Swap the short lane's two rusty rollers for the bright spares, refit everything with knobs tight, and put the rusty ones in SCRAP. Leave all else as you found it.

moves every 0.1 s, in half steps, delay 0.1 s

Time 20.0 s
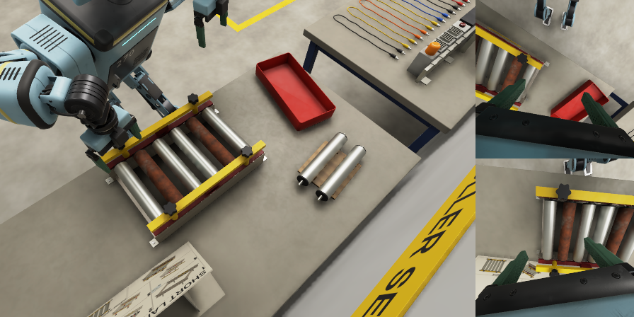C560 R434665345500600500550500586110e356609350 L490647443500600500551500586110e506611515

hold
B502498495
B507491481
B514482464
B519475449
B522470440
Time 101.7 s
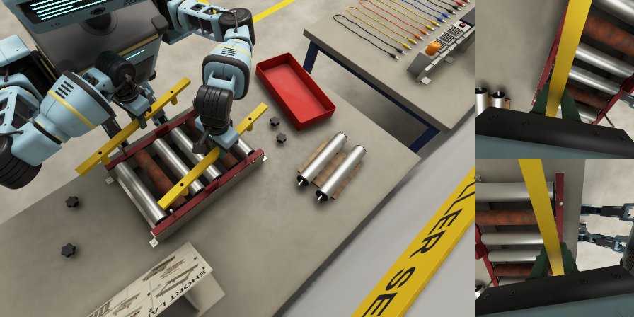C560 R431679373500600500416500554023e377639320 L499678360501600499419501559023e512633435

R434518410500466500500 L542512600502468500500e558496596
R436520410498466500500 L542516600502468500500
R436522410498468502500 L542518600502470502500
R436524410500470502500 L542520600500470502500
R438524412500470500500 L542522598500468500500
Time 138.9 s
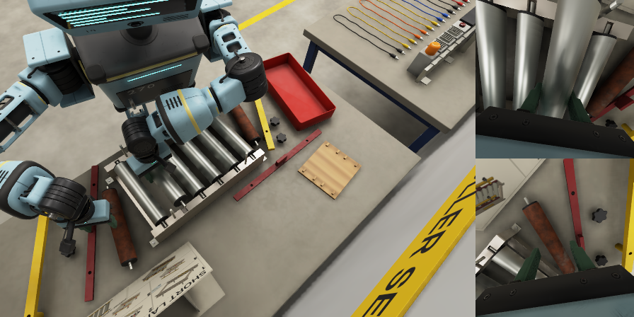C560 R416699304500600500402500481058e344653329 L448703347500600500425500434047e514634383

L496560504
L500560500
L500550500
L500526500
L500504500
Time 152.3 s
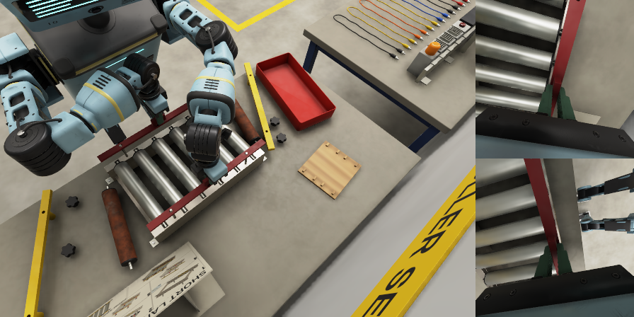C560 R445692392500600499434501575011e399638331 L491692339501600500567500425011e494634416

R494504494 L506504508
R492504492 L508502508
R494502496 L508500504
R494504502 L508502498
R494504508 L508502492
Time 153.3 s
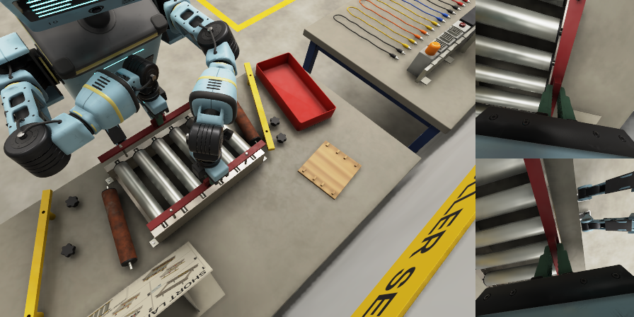C560 R445693391499600501434499575011e398640330 L491693340500600499566499425011e496634417

R506500492 L496502506
R502504494 L498506502
R500508498 L502508500
R500506500 L502508498
R500502500
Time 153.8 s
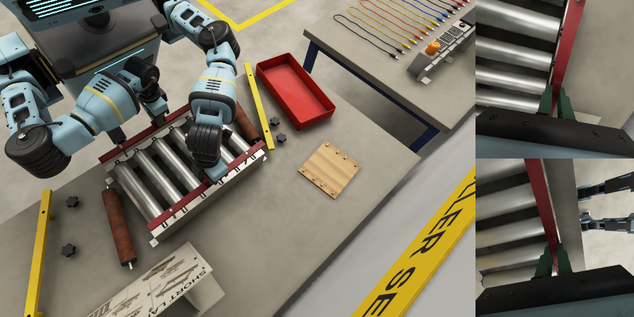C560 R444694391500600500434500575011e398640330 L491694340500600500566500425011e496635416

hold
hold
R500516500 L500514500
R502534500 L500532500
R502544498 L500544500
R500544498 L500544498
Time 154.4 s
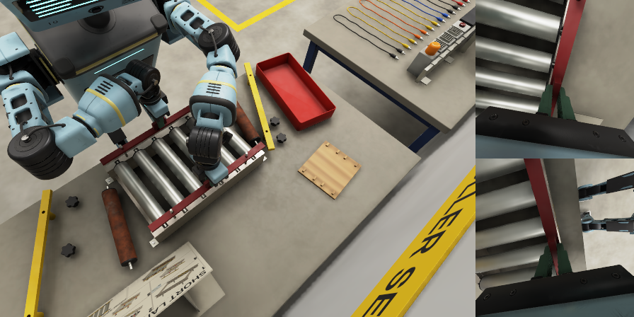C560 R445699391500600500434500575011e399644330 L491699340500600500566500425011e496638416

R502540498e502514500 L502540498
R502534498e502512500 L502532498
R502520498 L502518500
L502508500
hold
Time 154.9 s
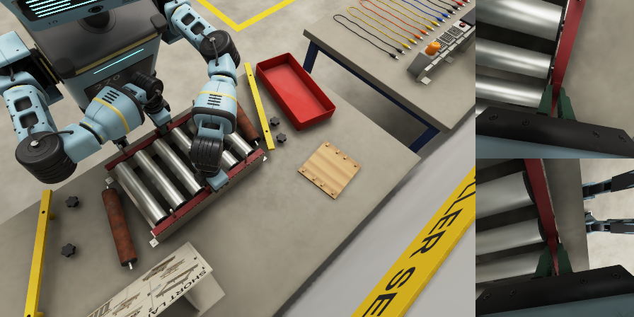C560 R445707391500600500434500575011e399647330 L491707340500600500566500425011e496642415

hold
R502506498500500500523 L500504500500500500523
hold
hold
hold
R498480500 L500490500
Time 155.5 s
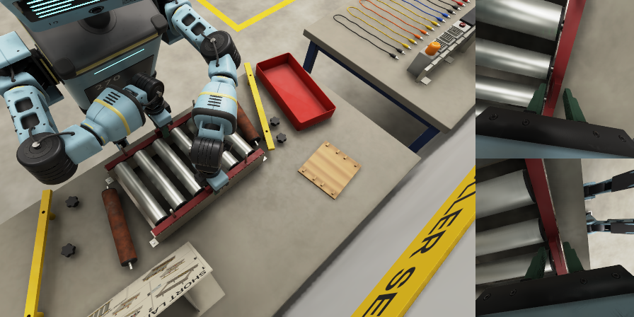C560 R445708391500600500434500575034e399647330 L491707340500600500566500425034e496642416

R500448500 L500478500
R494432490500498500500 L500466500
R482438472500494500500 L500458500
R466452444500486500512 L506460510500508500500
R450466416500478500500 L514464528500524500500
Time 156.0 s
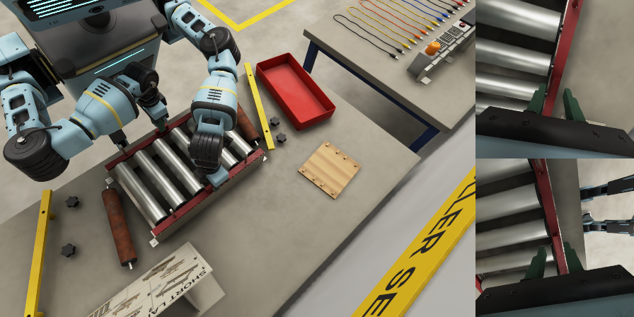C560 R442694387501600500431501573034e391641326 L492700340500600500566500425034e497637417

R440480402500474502500e386500456 L530476556500544500512
R438490396500472502500 L546490584502566500500
R438496394500472502500 L556502602502582500500
R436502394500472502500 L558510608502588500500
R436504392498472500500 L560514610502588500500
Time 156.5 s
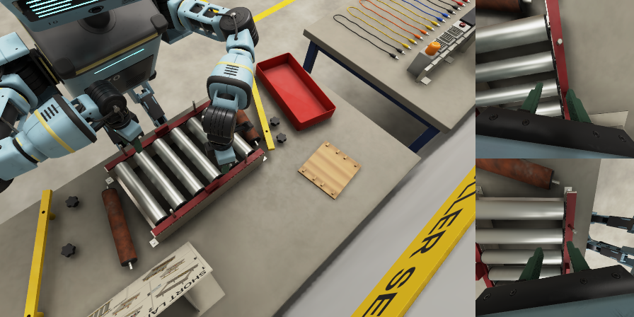C560 R426690359500600500415500553046e358644317 L502696360500600499515499401046e516633439

R438508394498472500500e390516502 L560518610502588500500e558506608
R438512394498472502500e396514508 L560524610502586500500
R438512394500472500500e406516516 L560526610502584500500
R438514396500474500500 L558526610502582500500
R438516394498474500500 L558526608502580500500
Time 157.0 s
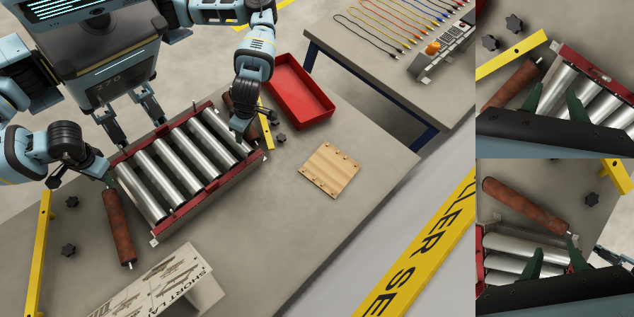C560 R410692333501600500405501532046e335649318 L517701387500600499445500417046e528637463

R438522396498474502500 L556532606502576500500
R438522394498474502500 L554528600500570500500
R438524394500474500500 L546524584502558500500
R440526396500474500500 L534518562502542500500
R440528396498476500500e478500510 L520512536502526500500
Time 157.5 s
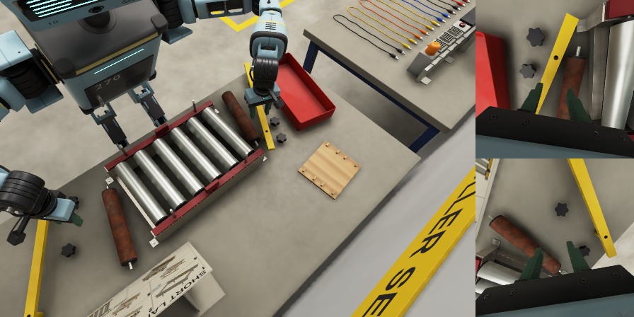C560 R391698301501600500400501506046e317653324 L532709417500600499404500473046e531645494

R440530396498476500500 L510506516
R442530398498476500500
R446534406498478500500
R456530420498484500500
R468524440500488500500
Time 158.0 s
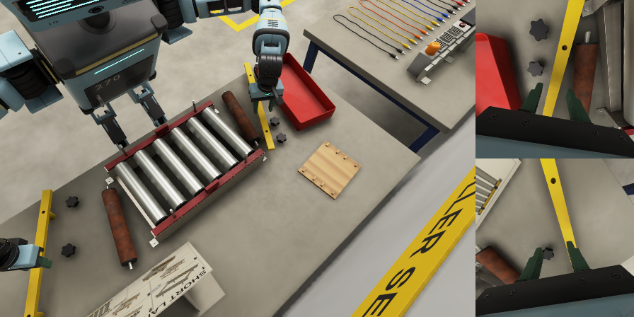C560 R374707274501600500401501485046e317655325 L534710420500600500402500480046e530645496

R484516464498492500500
R496506486
hold
hold
hold
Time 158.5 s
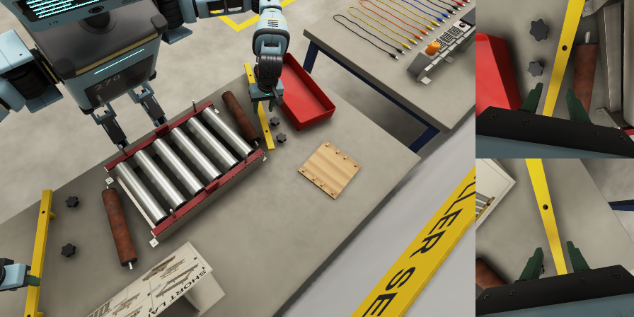C560 R371710268501600499402500481046e318656324 L534710420500600500402500480046e531645496

hold
hold
R500500500
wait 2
R492506536502500500500 L494506534
R486514570502498502500 L486512570e484506572
R482522580 L482520580
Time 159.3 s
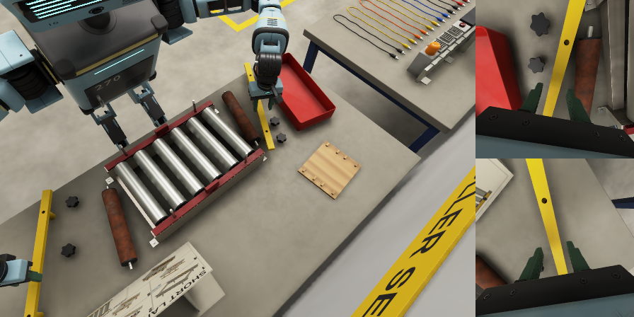C560 R370711275500600500402500480046e313656327 L533711427500600500402500480046e529646503

R486530568 L486530564
R492544538 L494544536500502500500
R498550512 L498548510
R500532500502500500500 L500532500
R500510498
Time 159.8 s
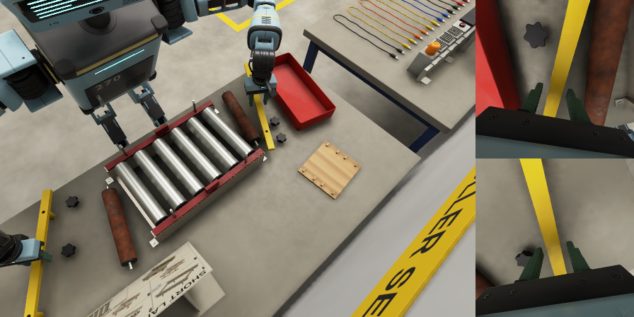C560 R367721284499600500402500480046e307658331 L531721436500600500402500481046e527650511

hold
R500500500500500500467 L500500500500500500467
R500500500
hold
hold
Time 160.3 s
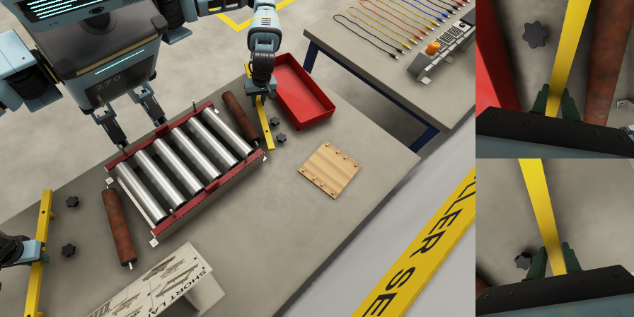C560 R368721284500600500402500480024e307658330 L531721436500600500402500481024e527651511

hold
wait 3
R500476500e498488500 L500476500
R502450502 L500450496500498500500
R514434518500506500500 L494438480500486500500
R526432536500512500500 L488440462500472500500
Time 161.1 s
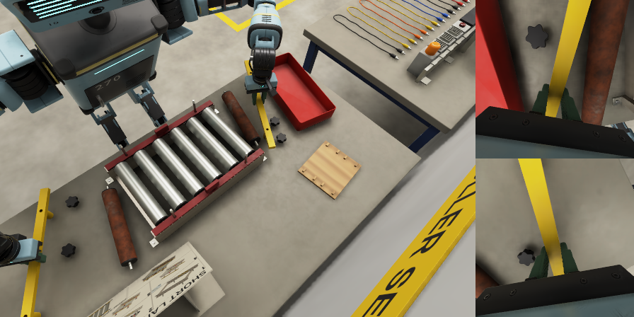C560 R368714285500600500402500481023e307655331 L531714435500600500402500479024e527648510

R542430552500518500500 L486442442500460500500
R552434566500524500500 L482448428500450500500e514466432
R556440576500526500500 L480454422498446500500e510460424
R556446578502526500500 L480458424498446500500
R560450580502526500500 L480462426498446500500
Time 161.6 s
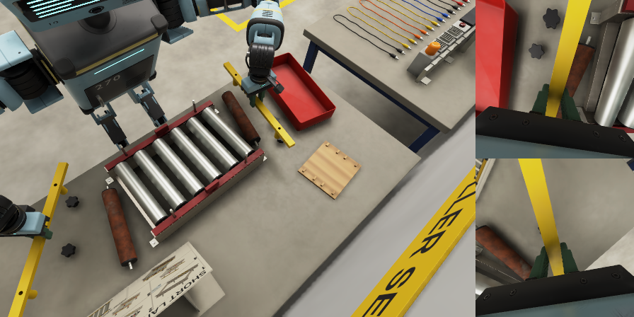C560 R381697302500600500400500501023e311652328 L526700418500600500420500439024e530639492

R562452580500528500500 L480464424498446500500
R562456582500528500500e548478476 L480466422500446500500
R562460584502528500500e556474476 L478468422500446500500e494478454
R562462584502528500500e564474476 L478470422498446500500e486480424
R562466584500528500500e572474476 L480472424500446500500e480476420
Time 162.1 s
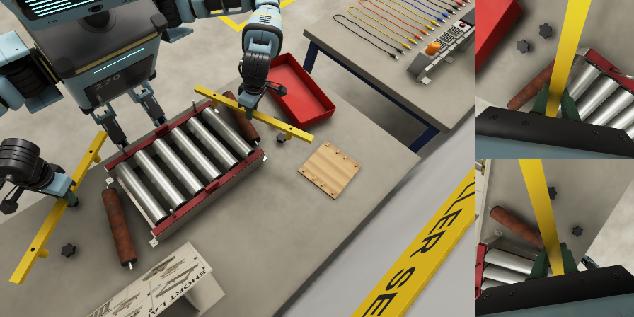C560 R397685324499600500404499528023e325647322 L520691397500600499462499408024e528633471

R566468586500528498500e580470480 L480468420500446500500e474470420
R566474586502528500500e586472482 L480476420500446500500
R566478586502528500500e592470488 L478476418498446500500
R568482588500528500500e600464496 L478476418498446500500
R566488590500528500500e600466502 L478478418498446500500
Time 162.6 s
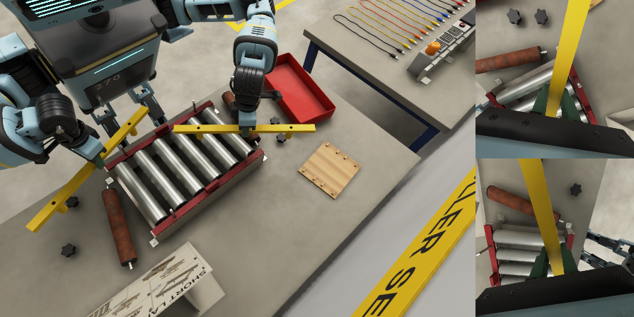C560 R415677348499600500415499553023e350638318 L515684374500600500513500401024e519627448

R566492590500526498500e602468510 L476478414498446498500
R564504586500526498500e598472516 L476484414500448498500
R562510582502524498500e596480522 L478486416500452500500
R550514566502518500500e576488520 L482490430498460500500
R536514548500512500500 L486494450498472500500
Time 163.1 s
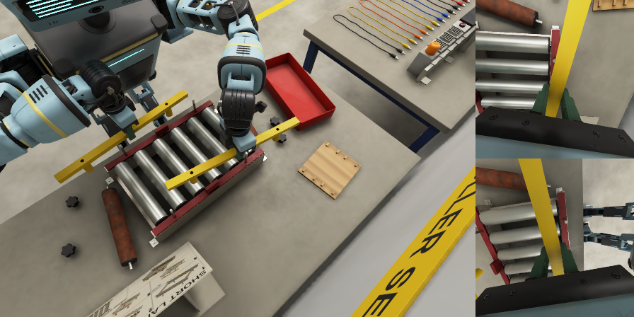C560 R432677371500600500430500572023e376631323 L509679351500600500559500419024e503628426

R520508526500506498500 L494496474498486500500
hold
hold
hold
hold
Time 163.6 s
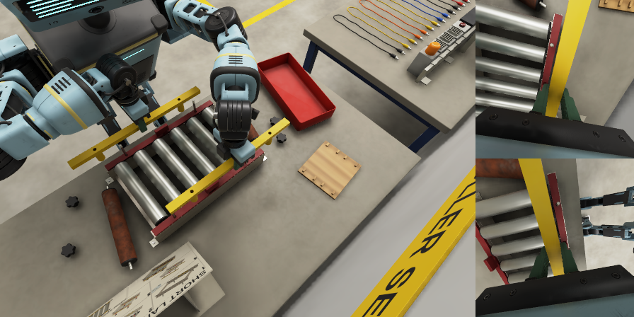C560 R436679376500600500433500574023e380631324 L508679346500600499566500425024e500629423

hold
hold
R510500522 L478500490
R522502544 L454502482
R530504556 L438506478502500498500
R532508558500502500500 L438508478
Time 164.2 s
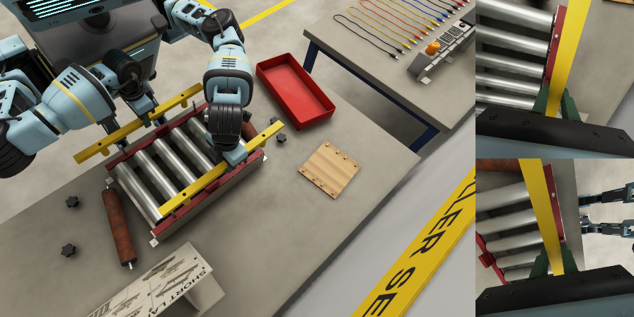C560 R440679383500600500433500574023e388630327 L500679343500600500566500425024e496629419

R524514548 L448514480
R516516534500500500500 L466518486
R508516516e516500510 L484516494
R504514504e504500502 L496512500
R500510500 L500510500
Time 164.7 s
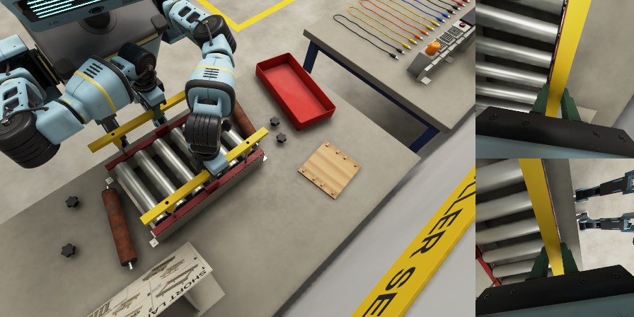C560 R444684391500600500434500575023e396630332 L491684340501600500566500425024e493630416

R498510500 L500510500
R498512500 L500512500
R500512500 L500510500
R500512500 L500510500
R500510500 L500512500
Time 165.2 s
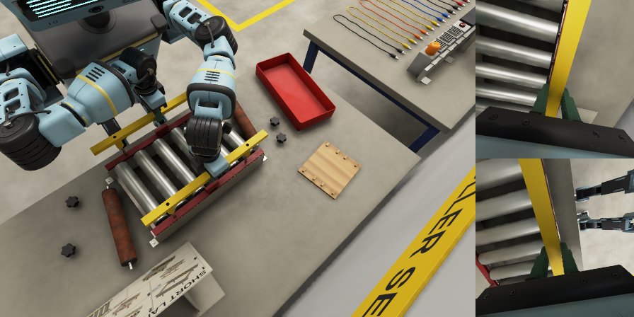C560 R444687391500600500434500575023e396632331 L491686340500600499566500425024e494632417

L500512500
L500508500
hold
hold
R504504502 L502504496
R506508504 L506504494
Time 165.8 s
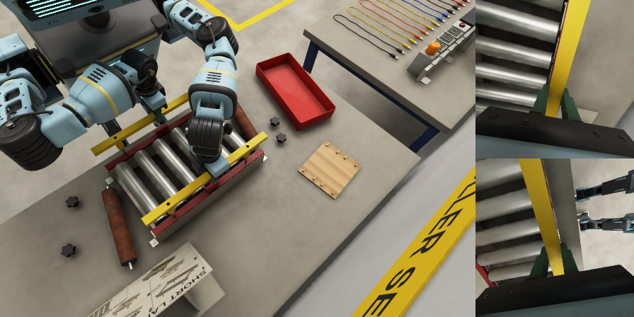C560 R444688392500600500434500575023e397633331 L492687340499600500566500425024e494632416

L506506492
R504504502 L502506496
R498504496 L494506504
R494504492 L488506510
R492504492 L490506510
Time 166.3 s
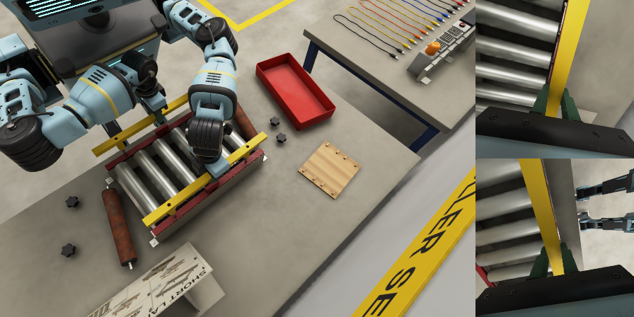C560 R444689391500600501434499575023e396633331 L491687340500600499566499425024e495632417

hold
R494500500 L498500500
R494500506 L502498498
R494500506 L502498496
R496500504 L500498498
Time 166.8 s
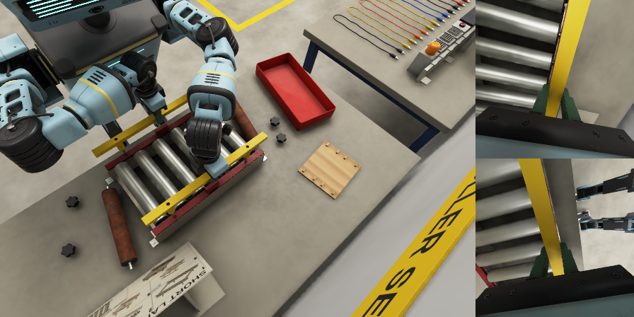C560 R444689392501600500434501575023e396633331 L492688340500600501566500425023e494632416

R502500496
R508500490
R508500490
R506500492
R502504496
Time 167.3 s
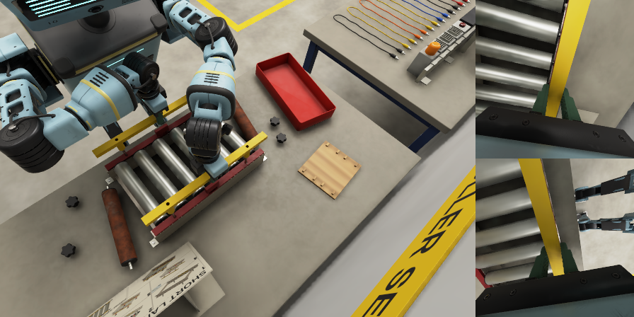C560 R444690391498600502434498575023e397634331 L491688340501600500566500425023e494632416

R498508500
hold
hold
hold
L496502496
L494506494
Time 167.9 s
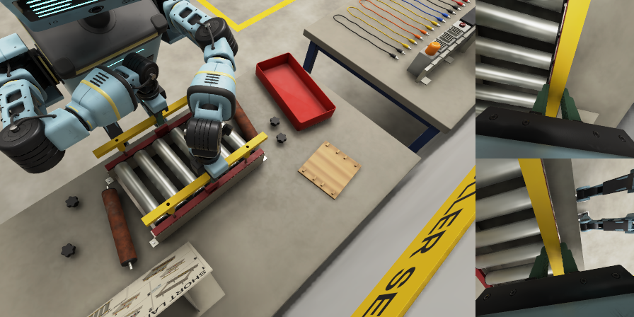C560 R444691391500600500434500575023e397635331 L491688340501600500566500425023e494632416

L494506494
L496504496
L502504500
L506504506
L508504506
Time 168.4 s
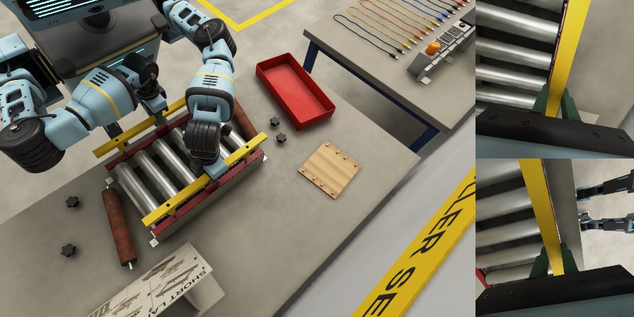C560 R444691391500600500434500575023e397635331 L491689340502600501566500425024e494633416

L506502502
L506502496
L506502490
L506500490
L504500492
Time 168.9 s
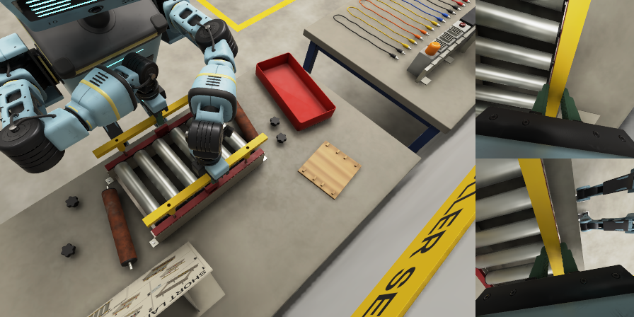C560 R444691391500600500434500575023e397635331 L492689340499600502566502425024e493634415

L500500500
L494500508
L492500508
L494500504
L498504500
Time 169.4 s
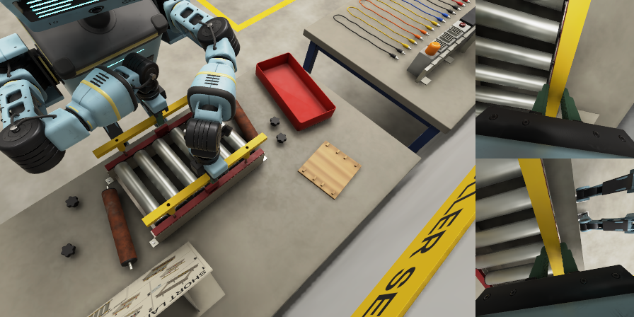C560 R444691391499600501434499575023e397635331 L491690340501600499566498425023e495632417

L502508498
L502506498
hold
hold
R500522500 L500522498
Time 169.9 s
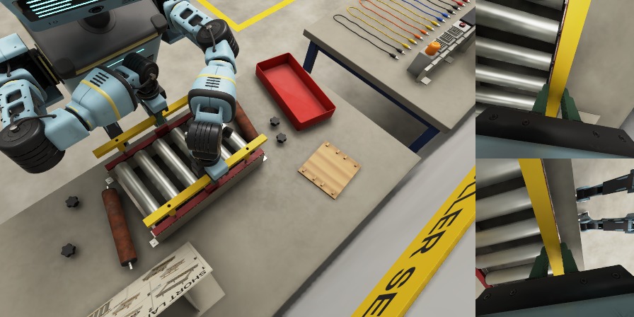C560 R444691391500600500434499575023e397635331 L492691340501600500566500425023e495634416

R500546500e504516498 L500544498
R500552498e506524498 L500552500
R500544498e504520498 L502544500
R500526498e504514500 L500526500
hold
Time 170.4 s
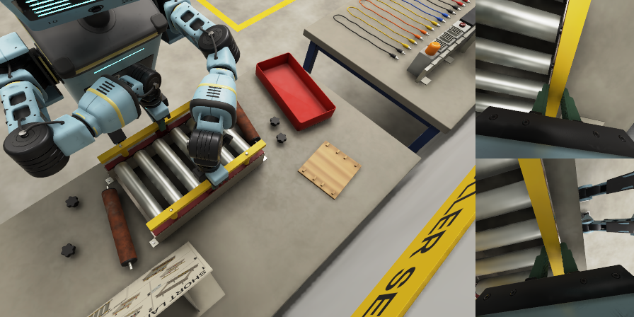C560 R444701391500600500434500575024e398640330 L491701340501600500566500425024e496639416

hold
hold
R500506498500500500523 L502504500500500500523
hold
hold
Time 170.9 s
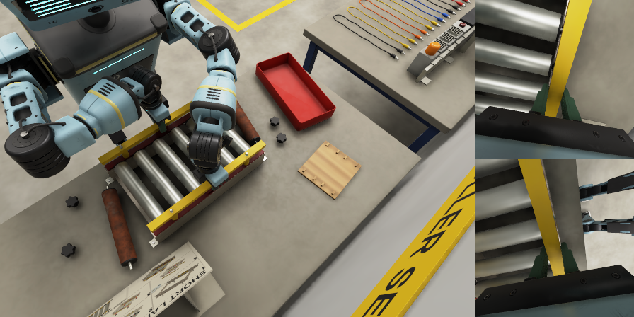C560 R444702391499600500434499575039e398640330 L492702340501600501566500425039e496639416

L500500500
R500494502 L500494500
R500466500 L500468498
R498438496500502500500 L502438502500502500500
R488436482500508500500 L512428514500516500500
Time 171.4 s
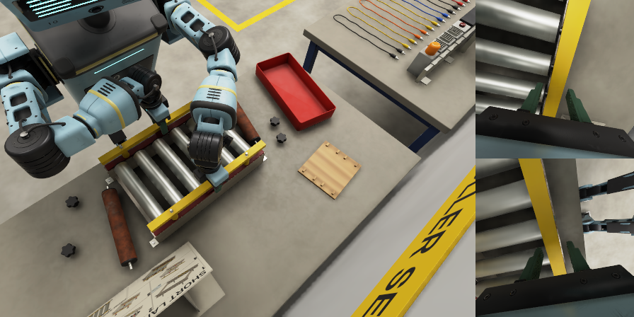C560 R444697391500600500434500575046e397637330 L492697340501600500566500425047e495636416

R474452462500514500506 L530436530500534500506
R458470430500524500500e420482466 L554444550500556500500
R444486406500534500500 L570448568502574500500
R438500396500538500500 L580460578502586500500
R434508394500538502500 L584472582502592500500
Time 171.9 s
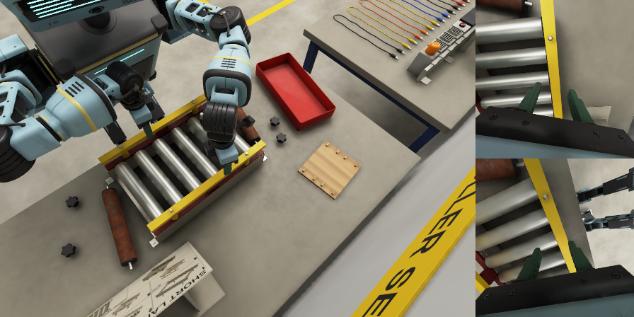C560 R434688374500600500452500588052e373634321 L505681352501600500523500403053e509628431

R434516394498538502500 L588490584502592500500
R436520396498536500500e382522488 L588502582502590500500
R436524396500536500500e384520498 L586520582502588500500
R438526396500536500500 L582534580502586500500
R438530396500536502500 L578552574502580500500e536532570
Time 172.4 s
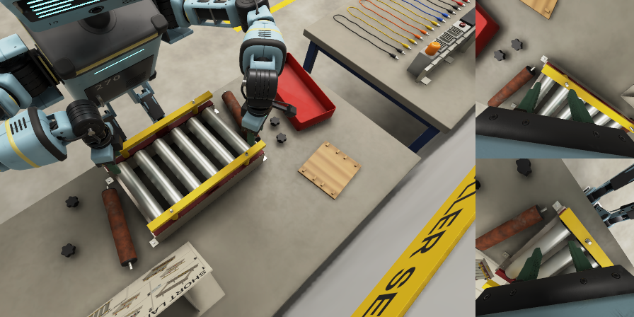C560 R416693345500600501485499599052e341642318 L528681375501600499442500419053e524632454

R438534396498536502500 L574566568502572500500e528530560
R438536396498534500500 L568578564502564500500e524536556
R438538400498532500500 L560584558502556500500e520544550
R440542400498532500500 L552588550500546500500
R442544402500530500500 L544586540500536500500
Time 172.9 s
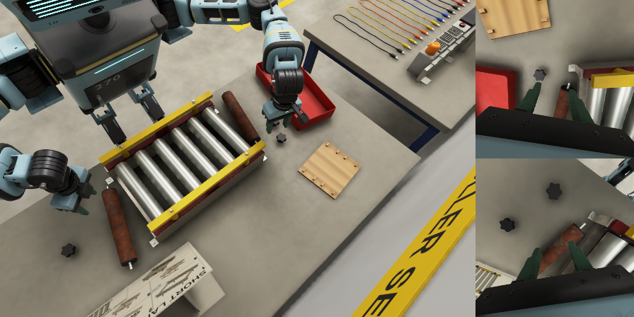C560 R398703317500600500518500598052e321649323 L547701393500600500406500467053e530643469

R442546406500528500500 L532570530500526500500
R448546416498526502500 L520548518500518500500
R460538434498520500500 L508524508
R474526454498512500500 L502508502
R488514476
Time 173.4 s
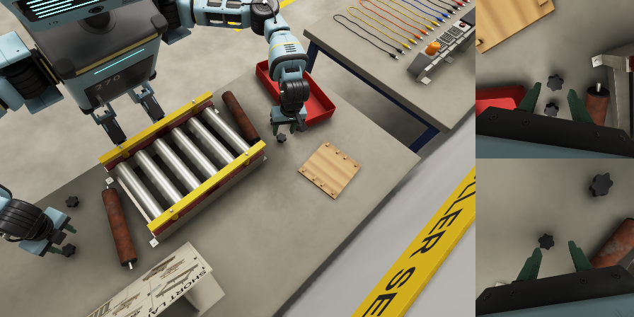C560 R385714294500600500540500591052e315653326 L553715399500600500401500485053e531649471

R498504494500502500500
hold
hold
hold
hold
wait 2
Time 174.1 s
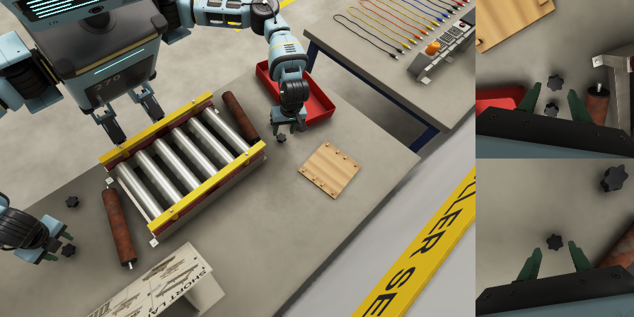C560 R384715293500600500542500591052e315654326 L553715399500600500401500485053e531649471

R500516500 L500516500
R500532500 L500532500500502500500
R500540500e504502498 L500540498
R502538500 L500538498
R502534498 L500536498
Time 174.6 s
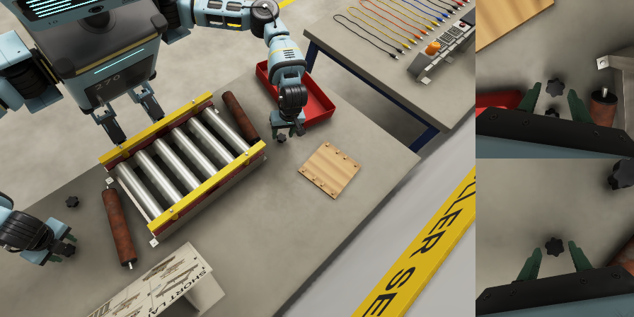C560 R384723293500600500542500591052e316654325 L553723399500600500401500485053e531652470

R500532500500498500500 L500530500
R500518500 L498516500500502498500
L500506500
L500500500500500500500
R500500500500500500471 L500500500500500502471
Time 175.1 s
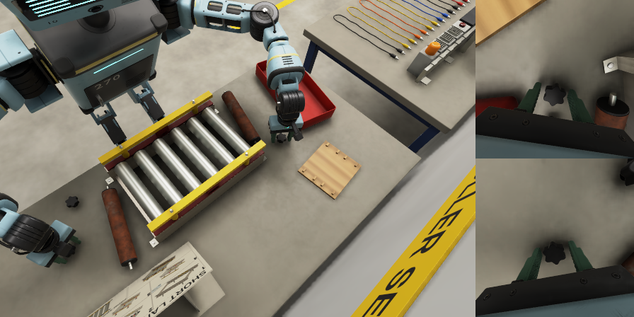C560 R384727293500600500541500591052e317656325 L553727399501600500401501486053e531654470

L500500500500500500500
hold
hold
hold
hold
R500474500 L500474500
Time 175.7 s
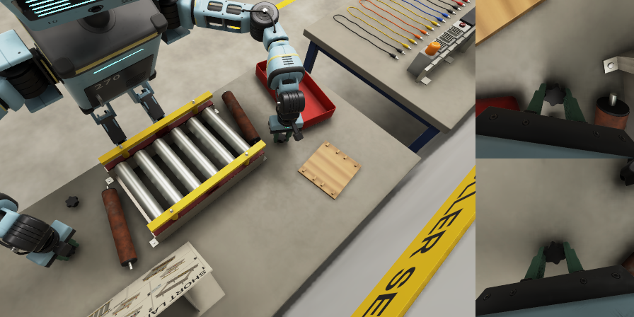C560 R384727293500600500541500591033e317656325 L553727399501600500401501486034e531654470

R502450502500496500500 L498448498500496500500
R518442506500478500500 L488420488500474500500
R538446512500454500500 L474406476500448500500
R562450516500430500500e542480480 L462408460500422500500e490452474
R576454520500412500500e558478476 L456420454500406500500e488454462
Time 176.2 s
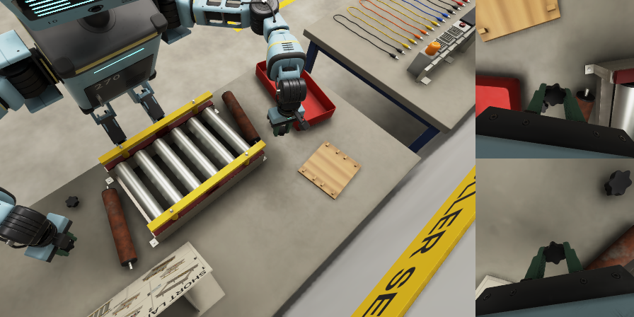C560 R392713295500600500509500600033e321652323 L548706394501600500413501452034e530644468

R582456522500404502500e566480476 L452430452498398500500e486460462
R582460524500402500500e570482480 L452438452498398500500e482460460
R582464524500400500500e572486482 L450448452500398502500
R584464524500400500500e572482486 L450450448498396500500
R586466524500400500500 L450458448498396500500
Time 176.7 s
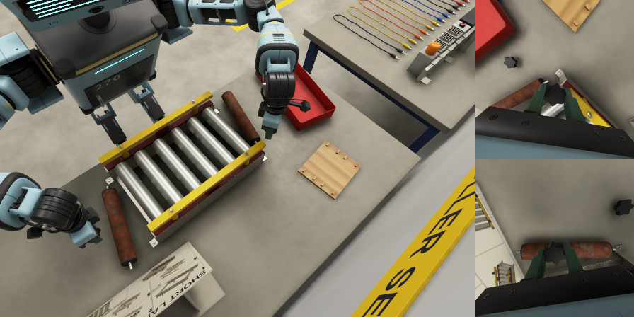C560 R415702301500600500426500567033e340647318 L534690380501600500490500401034e525634456

R590464526500396500500 L446462446498394500500
R592464528500396500500 L446470446500396500500
R592462526500396500500e588482502 L448476448498402500500
R596462526500396500500e594478510 L456486456498420500500
R598460528500396500500e598482516 L468494468498442500500
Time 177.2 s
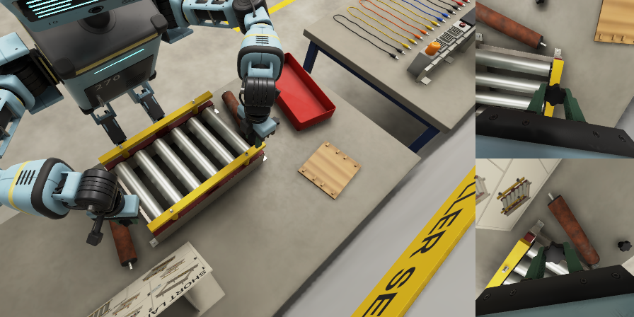C560 R440692308500600500403500475033e365643318 L520682366501600500572500431034e517628443

R596460530500400500500e596484522 L480500482500466502500
R590462528500406500500e594484528 L492502492500486502500
R574468522500424498500e574482528
R556476516500446500500
R532482508500470500500
